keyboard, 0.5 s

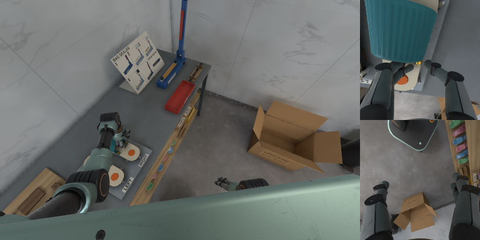R 222 722 73, -1 100 6, -63 -5 77, 126, tips 0 -75 146, 12 74 147, -12 74 147. L -321 810 369, 0 100 0, 32 0 95, 20, tips 0 18 145, 12 -19 147, -12 -21 146. Base. Camera 1678, 0 84 54, 100 0 0

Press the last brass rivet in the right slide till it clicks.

L> a7 r10 s18 x2 middle 0 6 0
